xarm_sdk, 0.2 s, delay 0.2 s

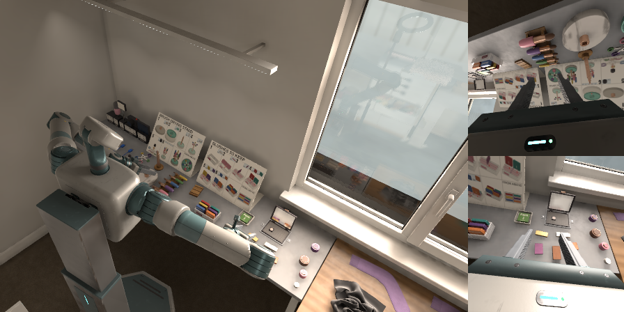R 441 -499 186, 75 -13 -64, -14 -99 3, 70. L 529 189 184, 68 -35 -64, 35 93 -14, 60. Base. Camera -530 -797 1560, 69 30 -65, 47 -88 9
right.set_servo_cartesian([441.0, -499.5, 185.9, 177.4, -49.8, -6.2])
right.set_gripper_position(466)
left.set_servo_cartesian([529.4, 188.5, 184.5, -168.1, 48.8, 168.1])
left.set_gripper_position(399)
base.move(0.0, 0.0, 0.0)

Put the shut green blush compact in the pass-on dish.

finish()
